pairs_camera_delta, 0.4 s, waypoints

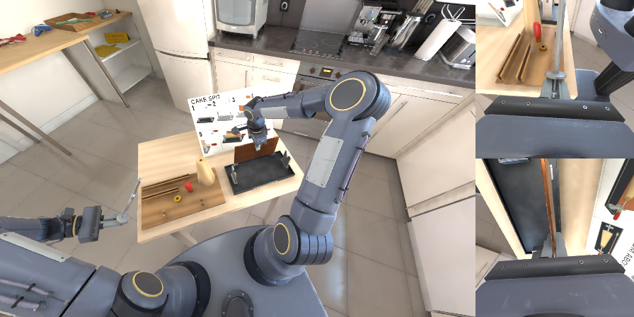R 90 -54 769, 12 55 83, -33 -76 55, 4. L -430 231 625, 83 4 55, 33 77 -55, 9. Base. Camera 1474, 0 -59 -81

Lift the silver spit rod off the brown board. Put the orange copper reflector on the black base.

R: position x=+2 y=+4 z=+7 rotation rx=-0.1 ry=+0.6 rz=-0.5 grip=-4 | L: position x=+0 y=+0 z=+0 rotation rx=+0.1 ry=+0.2 rz=-0.1 grip=-9 | base forward=+0 left=+0 turn_left=+0.0
